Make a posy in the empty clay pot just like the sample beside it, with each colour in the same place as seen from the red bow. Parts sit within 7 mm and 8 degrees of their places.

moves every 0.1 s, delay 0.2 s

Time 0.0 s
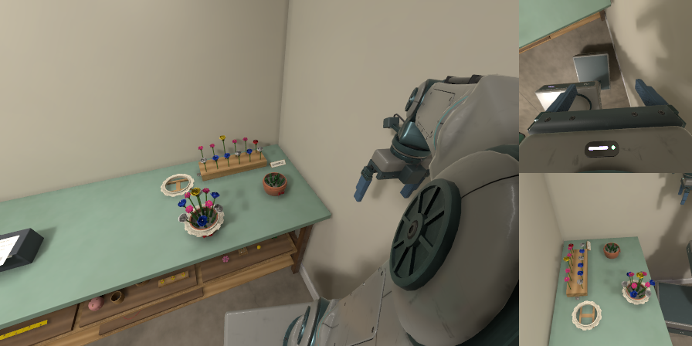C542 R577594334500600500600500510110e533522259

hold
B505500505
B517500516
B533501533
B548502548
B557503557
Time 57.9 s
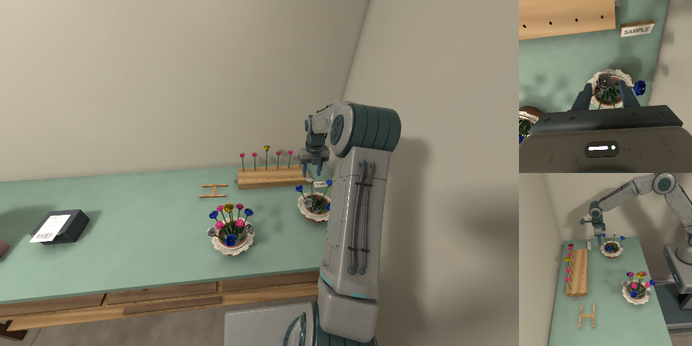C542 R557645412507600497600493507049e550549334

R483493552514516500500
R482493553514516500500
R482494554514516500500
R483494552514515501500
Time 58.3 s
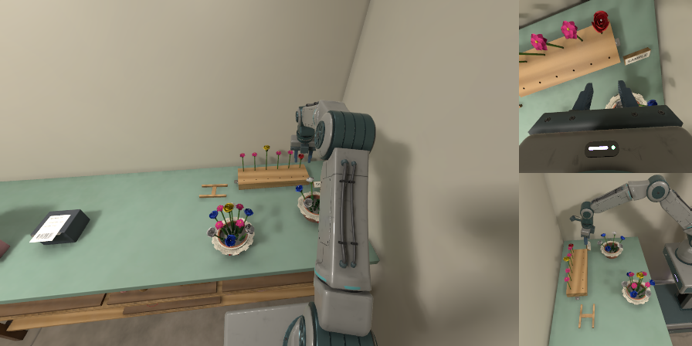C542 R550643432509599513598493484046e544556341

R487499542512513501500
R491505531509509500497
R495505517505505500500
hold
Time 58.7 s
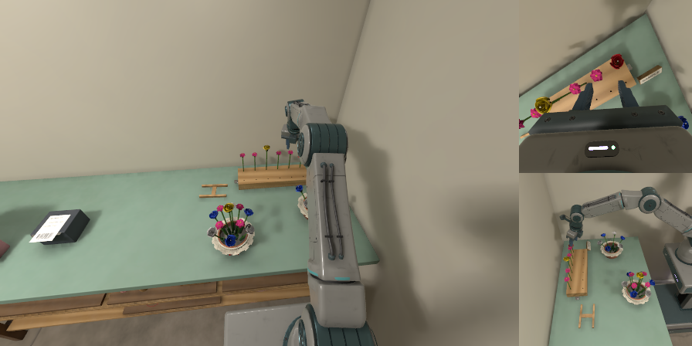C542 R543641452512595528593499464046e537566349

hold
R501500499
hold
hold
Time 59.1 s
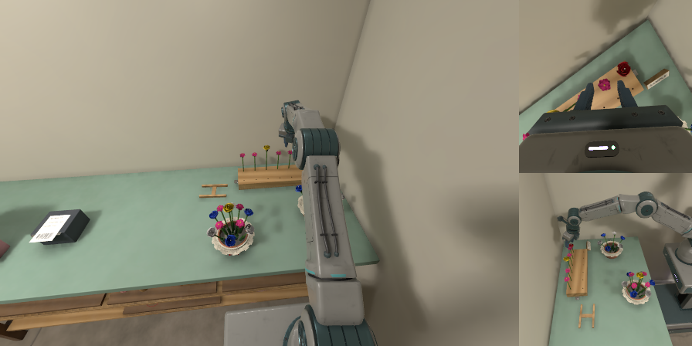C542 R542642456514594531591500459043e536570351

hold
R499513501500500499500
R498525501
R498531501
R500524500
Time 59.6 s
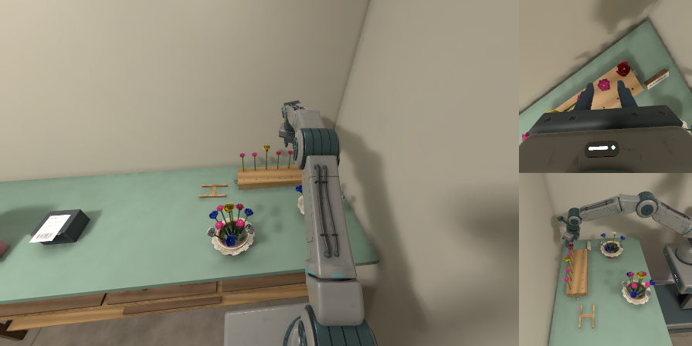C542 R542643457514594532591500460043e536570352

R500514500
hold
hold
R500499500500500500480
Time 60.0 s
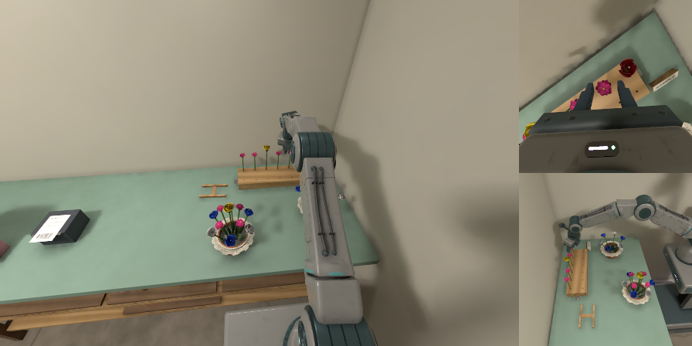C542 R541654457514594531591499459043e535574353

hold
hold
hold
hold
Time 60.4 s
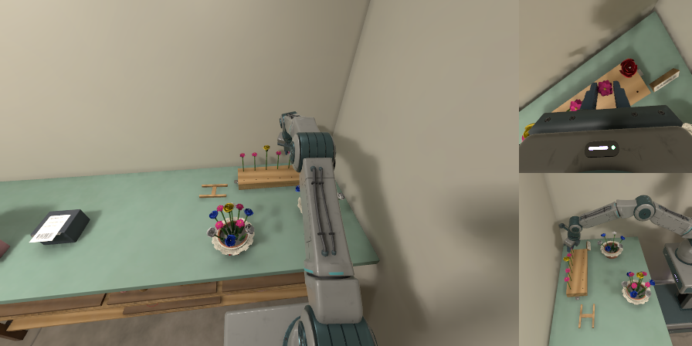C542 R541654457514594531591499459027e535574353

hold
R500481499500500500504e504492496
R502462497500501500500
R508451485501505502500
R513457472500509503500
R519462460500512504500
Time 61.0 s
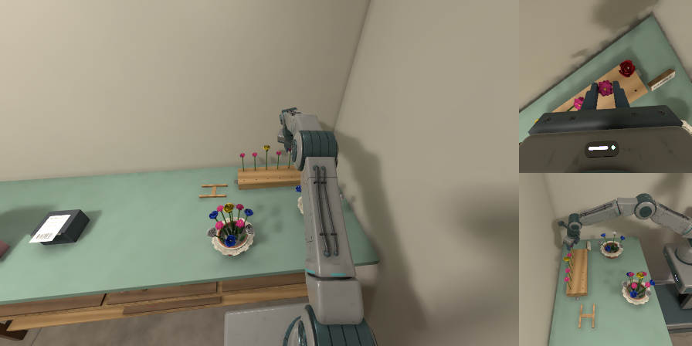C542 R541647456515594531591499459027e536571352

R521467454500513504500
R523470451500514505500
R523470451500515505500
R523470452500515505500
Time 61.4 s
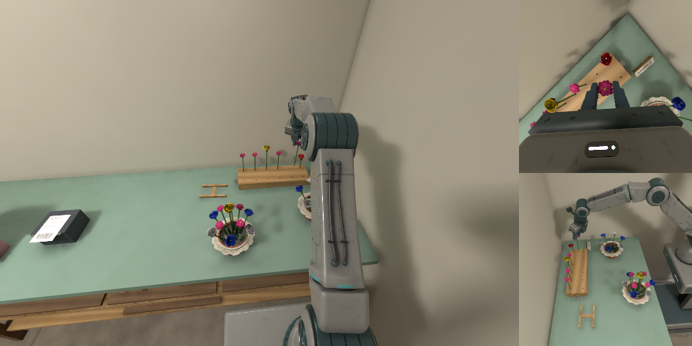C542 R548631443515594530584504446027e538553339

R523471452500515505500
R523472451499515504500
R524475450499515505500
R525484449500515505500
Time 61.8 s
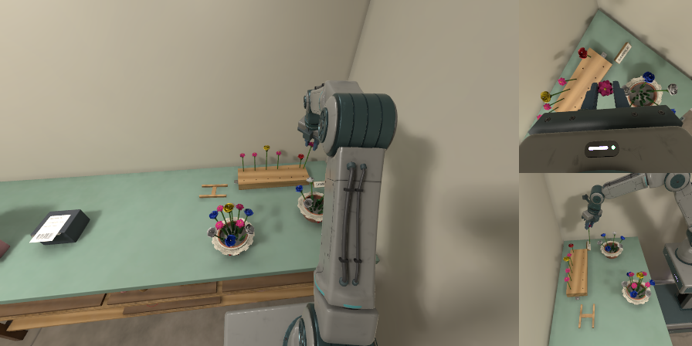C542 R557619423514595528571510430027e540538322

R526496447500516505500
R525512448500516505500
R523524452500515505500
R520537460500513504500
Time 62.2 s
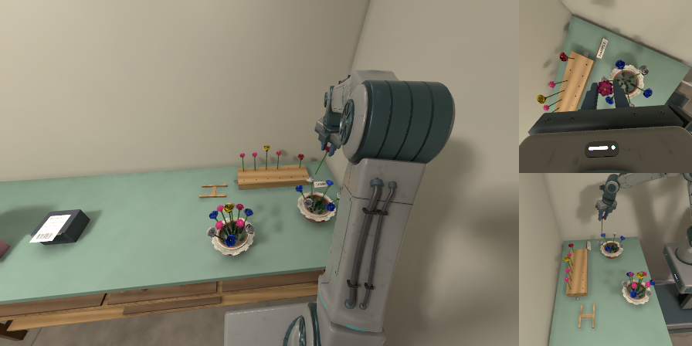C542 R567612403513596526554515417027e542529305

R516543468500510503500
R509543480500506502500
R504536490500503501500
R502522497
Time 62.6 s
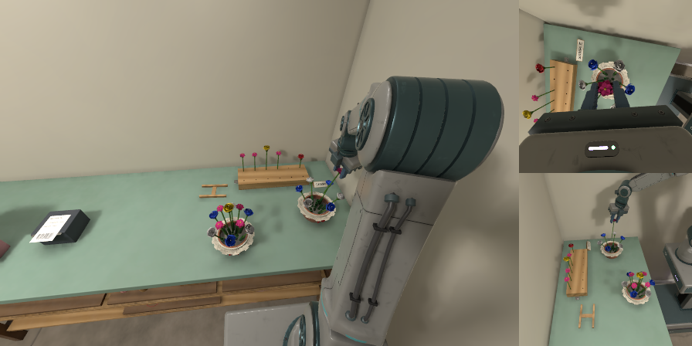C542 R575625386512596524537518409027e543527298

R501509499
hold
hold
hold
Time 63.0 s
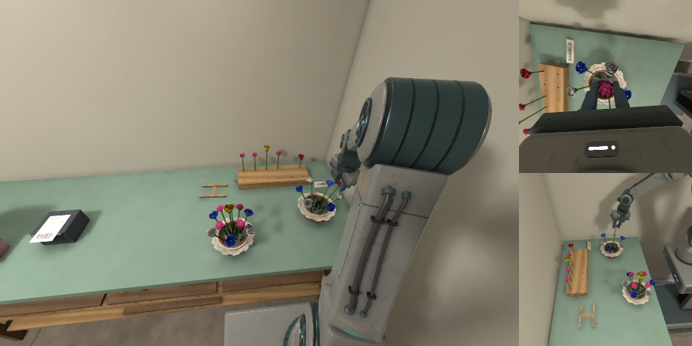C542 R577635383512596524534518408027e544528301

hold
R498506501
R497512502501500501500
R496517503
R496518502
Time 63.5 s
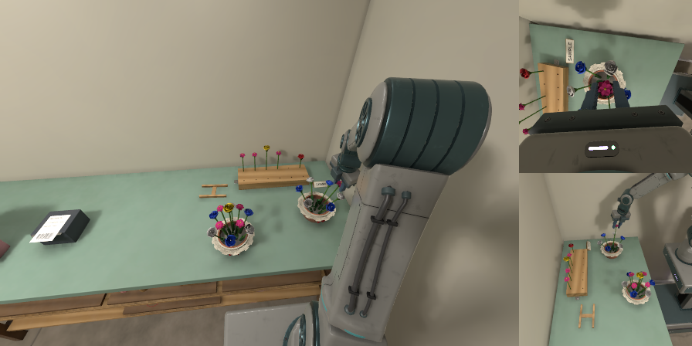C542 R576636384512596524534518408027e544528302

R495518502
R496518502
R498511502
hold
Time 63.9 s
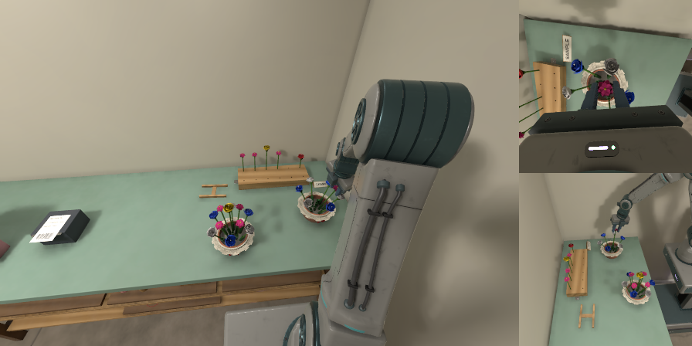C542 R575643384511596524534519408027e545530306

hold
R499503500500500501517
hold
R499502501500500500500
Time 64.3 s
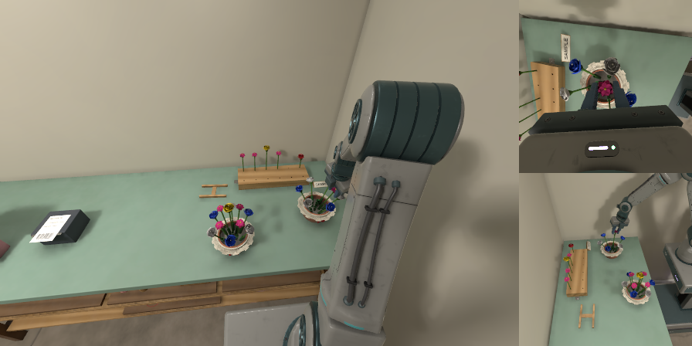C542 R574645385512596525534519408027e545530308

hold
R500499500
hold
hold
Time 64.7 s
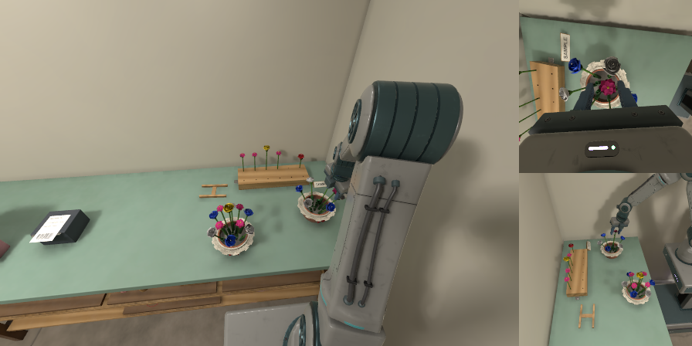C542 R574646385511596525534520408044e545530308

hold
R500484498
R497470499500499499500
R485466510501497497500
R471476524501495495500
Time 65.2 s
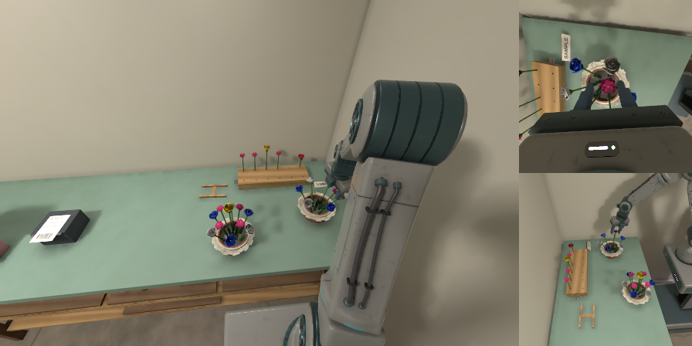C542 R574642384511596525534520408044e544530306

R462483534501493493500
R460486536501493493500
R460488536502492493500
R460492537502492493500
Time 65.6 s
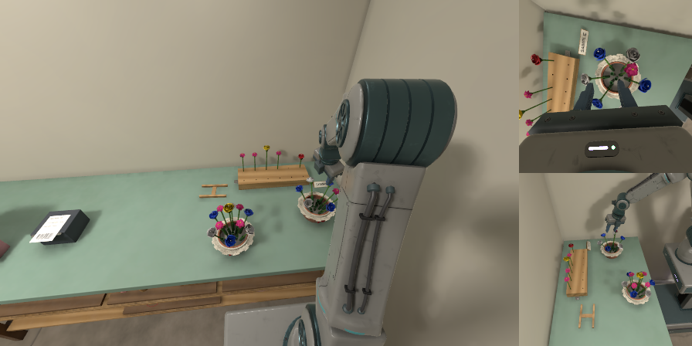C542 R563633394517595527542518411044e539529304

R459497537502492492500
R459501537502493492500e481514525
R459505537502493493500
R460507537502493493500
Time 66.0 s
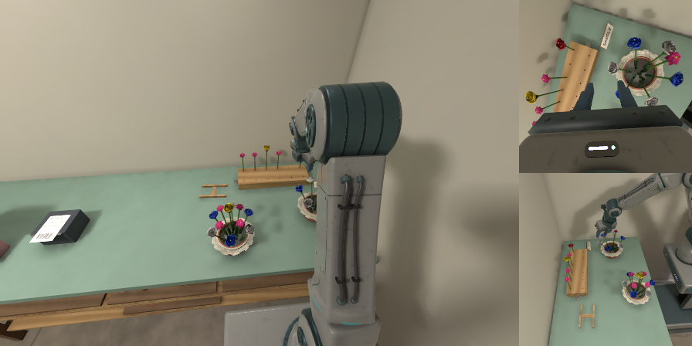C542 R546630409523592531553515417044e531532311

R460508537502493493500
R459508537502492493500
R459508537502492493500
R460509536501493493500
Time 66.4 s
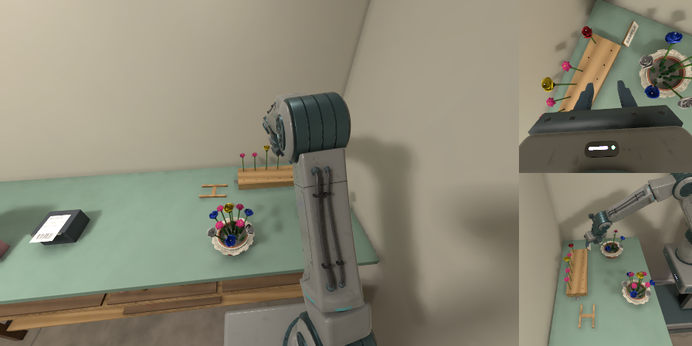C542 R530633423529589536562511422044e523540322

R459509537502493493500
R459509537502493493500
R459508537502492493500
R461508535502493493500
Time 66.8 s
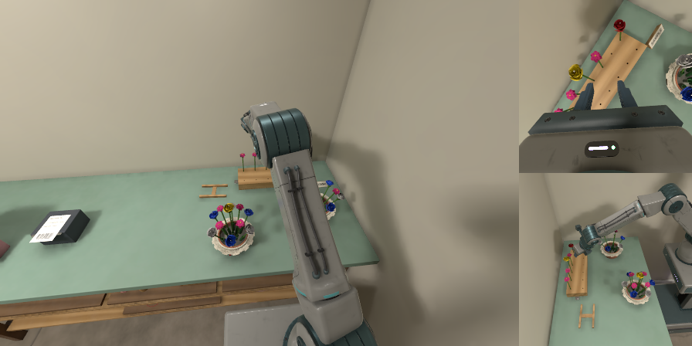C542 R513636438533585540571506429044e513551333

R469511528502494495500
R480513519501496496500
R491509509
hold
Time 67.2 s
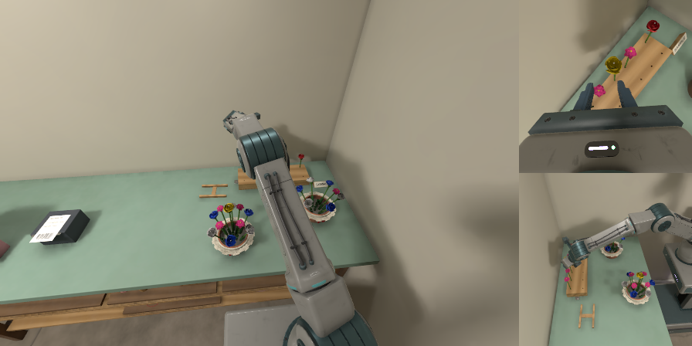C542 R500641450537581545577500436044e504567342

hold
hold
hold
R500513502
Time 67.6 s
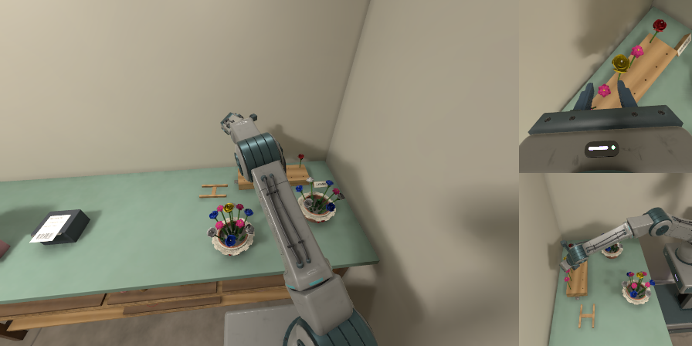C542 R498642452537581545578500437044e502571344

R499524503
R499531503
R499525501501499500500
R500514500
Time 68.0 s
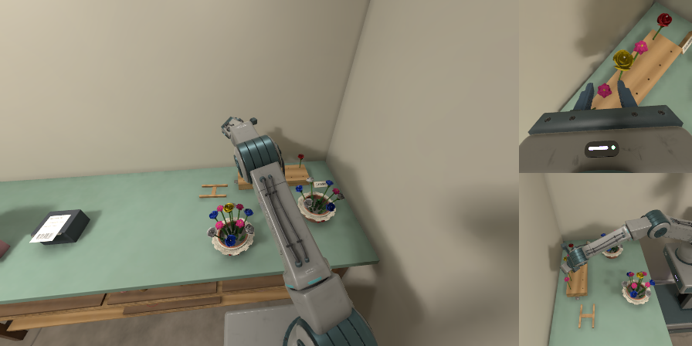C542 R498648453537581545578500437044e501573345

hold
hold
R501500500500500501480
hold
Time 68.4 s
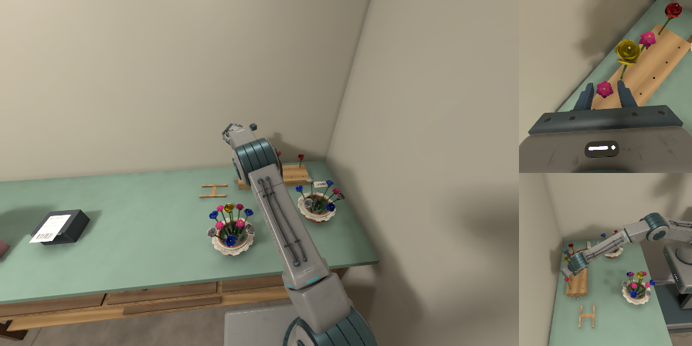C542 R497653453537581546578500437044e500576346

hold
hold
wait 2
R500481499500500500494
R501464497499501500500
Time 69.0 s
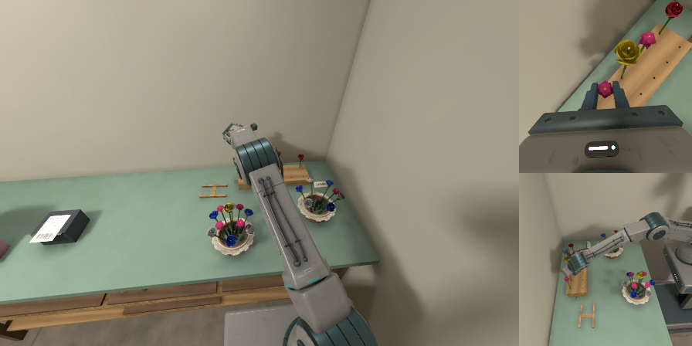C542 R498653453536581546578501437026e501575346

R507456484499503500500
R514465468497505500500
R520473454497507501500
R524479448496509501500
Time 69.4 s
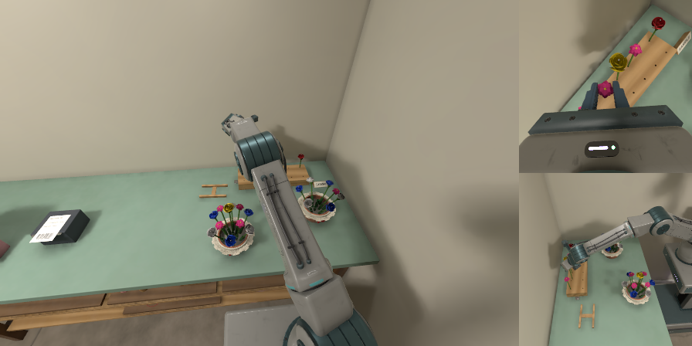C542 R499641449537581545576500436026e502569343

R530483449495510501500
R535483453495510501500
R542482459495510501500e523470476
R547482465495510501500
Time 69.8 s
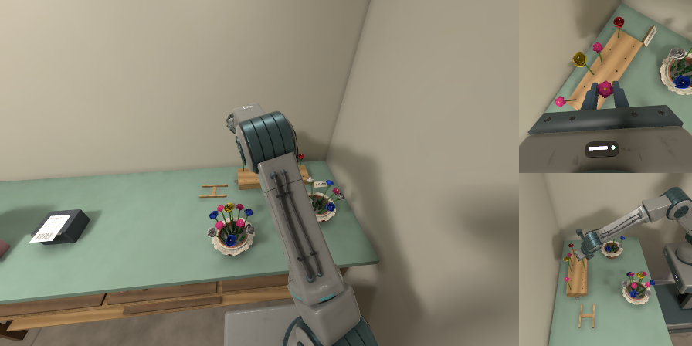C542 R510632430541584536569498427026e505552330

R552482474495510501500
R555482479495510501500
R555481481495509501500
R556482481495509501500
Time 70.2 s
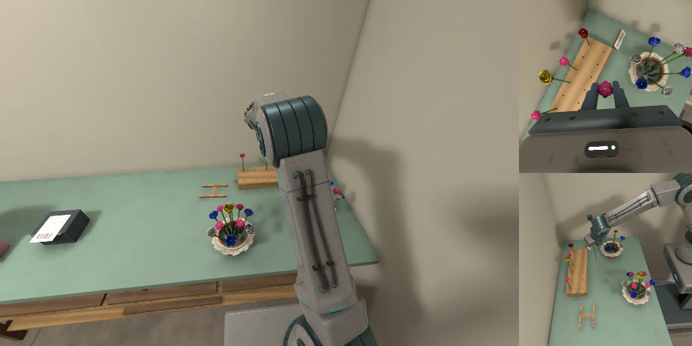C542 R528625417544586525558494419026e514541322

R555483481496509501500
R555486482496509501500
R554495482496509501500
R553508483496509501500
